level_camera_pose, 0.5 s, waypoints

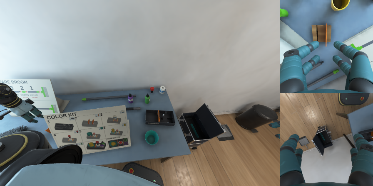R 510 303 91, 0 100 0, -95 0 31, 112, tips 19 -66 131, 19 66 131, -19 66 131, -19 -66 131. L -617 513 269, 1 100 0, -82 1 58, 30, tips 19 23 131, 19 -23 131, -19 -23 131, -19 23 131. Base. Head 18 48. Camera 1498, 0 74 67, 100 0 0
R627576273500600500405500531112t500500500i500500500m500500500r500500500 L346628317501600500418501558030t500500500i500500500m500500500r500500500 B500500500 E500500

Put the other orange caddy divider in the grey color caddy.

L346652317500600500419500558030
